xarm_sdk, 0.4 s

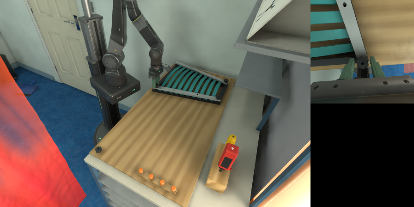R 334 121 62, 0 0 -100, 30 -95 0, 38. Base. Camera 1010 -538 745, -53 52 -67, 69 72 1
arm.set_servo_cartesian([334.2, 121.5, 62.0, 179.8, -0.1, 17.6])
arm.set_gripper_position(291)
base.move(0.0, 0.0, 0.0)

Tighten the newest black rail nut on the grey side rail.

arm.set_servo_cartesian([333.9, 121.1, 61.6, 179.8, -0.1, 17.8])
arm.set_gripper_position(0)
base.move(0.0, -0.1, 0.0)
